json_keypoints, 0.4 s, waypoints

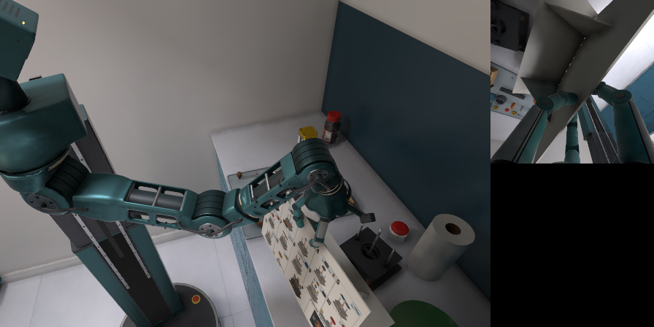R 390 474 390, -3 -15 -99, -15 -98 16, 26, tips 0 2 149, 27 15 154, -28 16 154. Base. Camera 668 151 991, -65 34 -68, 50 86 -4
{"arm": {"points": [393.2, 492.2, 508.6, 393.7, 496.4, 386.4, 386.5, 451.1, 393.7], "thumb": [0.0, 1.5, 148.6], "index": [26.8, 15.5, 153.8], "middle": [-27.9, 16.1, 154.3]}, "base": [0.0, 0.0, 0.000]}

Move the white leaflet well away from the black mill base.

{"arm": {"points": [388.2, 493.1, 510.5, 389.2, 496.7, 388.3, 382.1, 451.4, 395.8], "thumb": [0.0, 13.9, 139.3], "index": [21.4, 11.5, 152.3], "middle": [-22.2, 11.3, 152.3]}, "base": [-78.3, -8.0, 0.210]}
